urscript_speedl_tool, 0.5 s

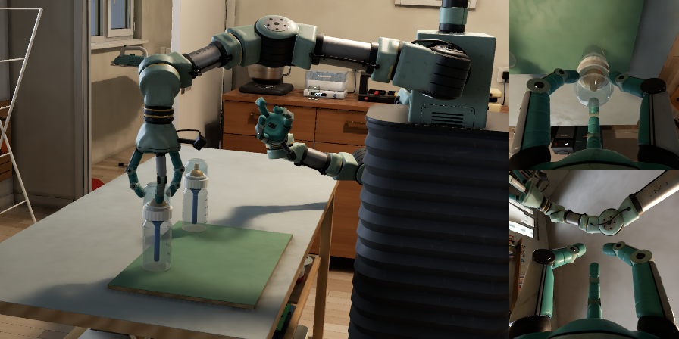R 46 260 1701, -20 -53 -82, 45 -79 41, 30, tips 0 -23 146, 20 11 146, -20 12 146. L -182 391 1372, 0 100 -1, 28 0 -96, 49, tips 0 32 146, 29 -16 146, -28 -17 146. Camera 565, 1 23 97, 100 -5 0

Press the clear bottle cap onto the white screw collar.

speedl(in_tool([0.000, 0.002, -0.001, 0.00, 0.00, 0.00]), a=5) # right
rq_move(201) # right
set_thumb([0.000, 0.000, 0.000]) # right
set_index([0.000, 0.000, 0.000]) # right
set_middle([0.000, 0.000, 0.000]) # right
speedl(in_tool([0.002, -0.002, 0.013, 0.00, 0.00, 0.00]), a=5) # left
rq_move(193) # left
set_thumb([0.000, 0.000, 0.000]) # left
set_index([0.001, -0.001, 0.002]) # left
set_middle([0.001, 0.001, -0.003]) # left
